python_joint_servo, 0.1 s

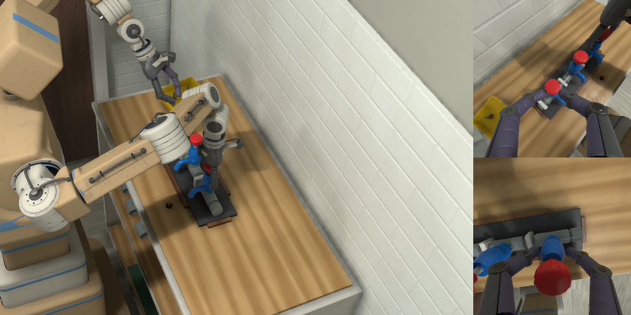R joints 115 1 -124 62 -70 34 -107, 495 -145 120, 0 0 -100, -20 -98 0, 41, tips 0 -29 145, 0 29 146. L joints 126 29 -109 110 -49 4 -139, 476 92 225, 41 -41 -82, -71 -71 1, 20, tips 0 18 146, 0 -18 146. Torso joints 390. Base. Camera -47 -1191 1512, 34 58 -74, 91 -41 10
right.servo_j([2.008, 0.009, -2.165, 1.080, -1.213, 0.600, -1.871])
right.gripper.move(0.041)
right.move_thumb(0.000, -0.029, 0.145)
right.move_index(0.000, 0.029, 0.146)
left.servo_j([2.194, 0.510, -1.896, 1.918, -0.864, 0.062, -2.418])
left.gripper.move(0.020)
left.move_thumb(0.000, 0.018, 0.146)
left.move_index(0.000, -0.018, 0.146)
torso.move(0.390)
base.move(0.000, 0.000, 0.000)

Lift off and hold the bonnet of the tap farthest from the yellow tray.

right.servo_j([1.972, 0.013, -2.098, 1.036, -1.289, 0.551, -1.413])
right.gripper.move(0.043)
right.move_thumb(0.000, -0.031, 0.146)
left.servo_j([2.191, 0.510, -1.898, 1.919, -0.862, 0.059, -2.419])
torso.move(0.391)
